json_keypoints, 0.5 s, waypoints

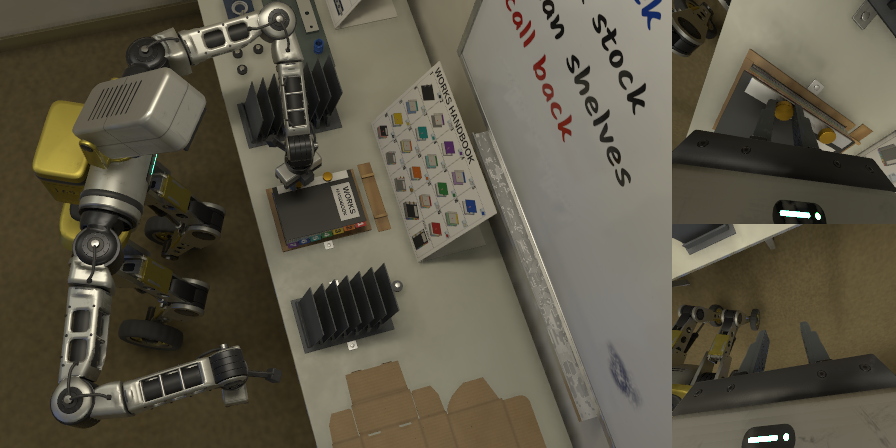R 355 -414 247, 0 0 -100, 34 -94 0, 44. L 400 142 71, 0 0 -100, 69 72 0, 24. Base. Camera 501 -643 1916, 1 35 -94, 99 15 6
{"right": {"points": [355.5, -413.6, 366.9, 344.5, -383.4, 246.9, 366.1, -444.0, 246.9]}, "left": {"points": [400.3, 141.7, 191.2, 415.4, 157.3, 71.2, 385.2, 125.8, 71.2]}, "base": [0.0, 0.0, 0.000]}

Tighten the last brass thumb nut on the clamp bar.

{"right": {"points": [355.3, -413.7, 366.5, 344.2, -383.5, 246.5, 365.8, -444.1, 246.5]}, "left": {"points": [400.3, 141.5, 191.7, 410.1, 166.4, 71.7, 391.1, 116.2, 71.8]}, "base": [-0.1, 0.0, 0.000]}
